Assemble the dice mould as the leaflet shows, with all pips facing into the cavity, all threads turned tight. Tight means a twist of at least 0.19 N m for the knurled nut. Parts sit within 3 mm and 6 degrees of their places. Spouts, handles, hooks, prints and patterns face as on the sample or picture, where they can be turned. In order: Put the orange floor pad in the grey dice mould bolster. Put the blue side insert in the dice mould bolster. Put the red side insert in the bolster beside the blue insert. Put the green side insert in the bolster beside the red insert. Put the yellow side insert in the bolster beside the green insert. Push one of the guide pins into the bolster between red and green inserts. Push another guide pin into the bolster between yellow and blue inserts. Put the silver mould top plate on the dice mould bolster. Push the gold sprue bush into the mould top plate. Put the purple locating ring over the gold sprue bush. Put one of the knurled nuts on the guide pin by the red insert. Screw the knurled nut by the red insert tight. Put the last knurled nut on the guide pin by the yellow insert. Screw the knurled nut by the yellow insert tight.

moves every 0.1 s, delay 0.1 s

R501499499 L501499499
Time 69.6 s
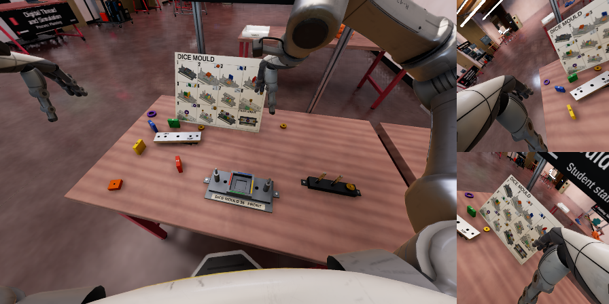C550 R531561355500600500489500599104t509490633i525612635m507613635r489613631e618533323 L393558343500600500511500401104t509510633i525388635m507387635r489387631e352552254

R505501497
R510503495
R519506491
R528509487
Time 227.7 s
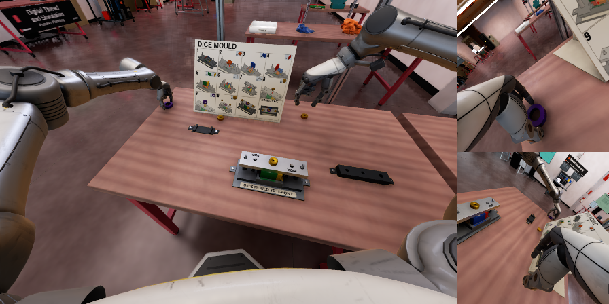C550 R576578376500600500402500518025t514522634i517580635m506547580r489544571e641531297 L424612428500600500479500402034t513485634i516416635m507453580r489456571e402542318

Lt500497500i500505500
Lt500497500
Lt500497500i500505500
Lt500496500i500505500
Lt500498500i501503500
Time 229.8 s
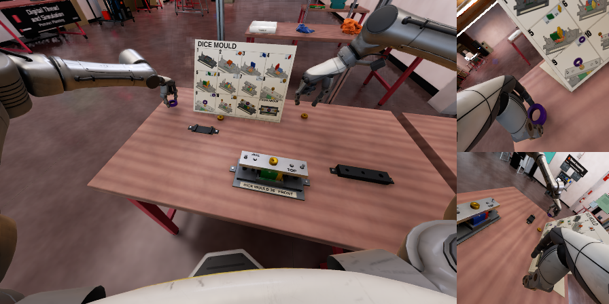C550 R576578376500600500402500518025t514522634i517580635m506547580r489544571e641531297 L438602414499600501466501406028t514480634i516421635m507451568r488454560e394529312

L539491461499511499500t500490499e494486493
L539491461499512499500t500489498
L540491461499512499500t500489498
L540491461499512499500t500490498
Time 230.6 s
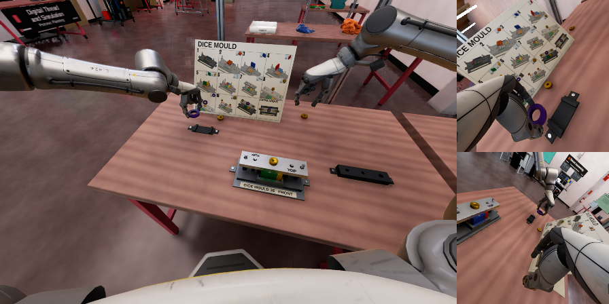C550 R576578376500600500402500518025t514522634i517580635m506547580r489544571e641532297 L471595383499600501436500423028t513480634i516421635m507451568r488454560e391519307

L540491461499514499500t500489498e509493504
L539491461499514500500t500489498e511493505
L539491461499513500500t500490499e513493506
L539491462500513499500t500490499e515493507
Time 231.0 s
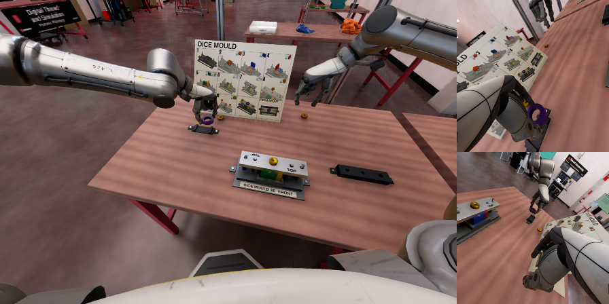C550 R576578376500600500402500518025t514522634i517580635m506547580r489544571e641531297 L486592370499600500424500435028t514480634i516421635m507451568r488454560e393517308

L539491462500513499500t500490499
L539491462499513500500t500489498
L538491462499512500500t500489498
L538491461500512499500t500489498
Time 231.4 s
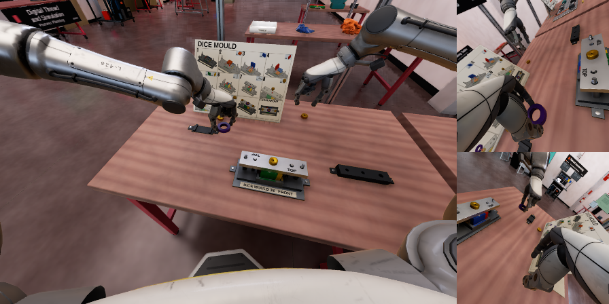C550 R576578376500600500402500518025t514522634i517580635m506547580r489544571e641531297 L504588353499600500412500452028t514480634i516421635m507451568r488454560e402513312

L538491461500512499500t500490498
L538491462500512500500t500490499e528491510
L539491462499511500500t500490499e531490510
L538492462499511499500t500490499e532493509
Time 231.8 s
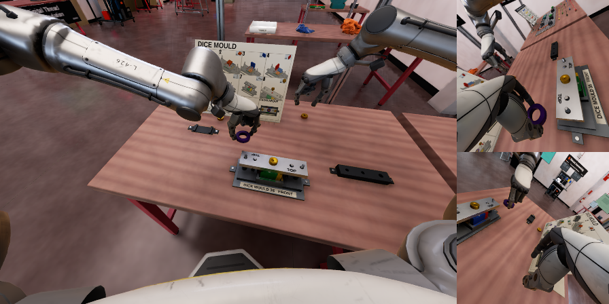C550 R576578376500600500402500518025t514522634i517580635m506547580r489544571e641532297 L519585339499600501406500466028t513480634i516421635m507451568r488454560e409511315

L536494464500510499500t500489498
L532495467500508499500t500489498
L526499472500506500500t500489498
L520502478500505500500t500490499
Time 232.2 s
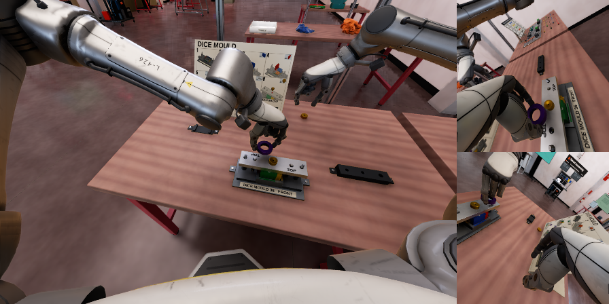C550 R576578376500600500402500518025t514522634i517580635m506547580r489544571e641531297 L535583324500600500402500479028t514480634i516421635m507451568r488454560e424508319

L513505486t500490499
L507506491500502499500t500490499
L502505496t500489498
L500503497t500489498
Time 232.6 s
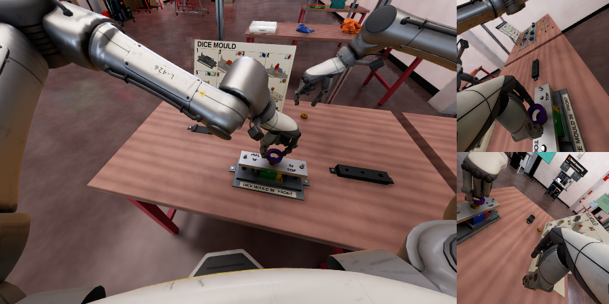C550 R575578376500600500402500518025t514522634i517580635m506547580r489544571e641531297 L539586320500600501402500482028t513480634i516421635m507451568r488454560e428510321

Lt500489498
Lt500490498
Lt500490499
Lt500490499
Lt500490499
